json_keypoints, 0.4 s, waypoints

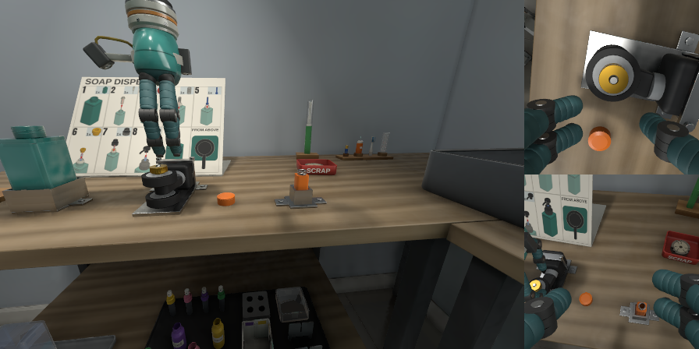R 407 101 298, 57 49 -65, 65 -76 0, 60, tips 0 -39 145, 12 38 146, -12 39 146. L 397 295 110, 2 1 -100, 78 63 2, 41, tips 0 29 146, 12 -29 147, -12 -29 147. Base. Head 24 17. Camera 179 38 147, 88 39 -29, 40 -91 0
{"right": {"points": [338.2, 42.2, 376.3, 381.1, 131.7, 297.8, 433.1, 71.1, 297.8], "thumb": [0.0, -38.6, 145.1], "index": [11.5, 37.6, 146.4], "middle": [-11.5, 39.0, 146.1]}, "left": {"points": [395.4, 293.4, 230.1, 421.3, 313.9, 110.8, 373.6, 275.3, 109.6], "thumb": [0.0, 29.4, 145.8], "index": [11.5, -29.0, 146.5], "middle": [-11.5, -29.0, 146.5]}, "base": [0.0, 0.0, 0.000], "head": [0.416, 0.290]}

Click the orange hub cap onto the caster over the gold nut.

{"right": {"points": [339.0, 41.5, 376.0, 381.8, 131.0, 297.6, 433.8, 70.4, 297.5], "thumb": [0.0, -39.2, 145.1], "index": [11.5, 38.3, 145.9], "middle": [-11.5, 39.4, 146.2]}, "left": {"points": [434.8, 229.8, 208.5, 460.7, 250.5, 89.1, 412.7, 211.6, 87.9], "thumb": [0.0, 29.8, 145.9], "index": [11.5, -28.4, 146.5], "middle": [-11.5, -29.0, 146.4]}, "base": [0.1, 0.0, 0.000]}
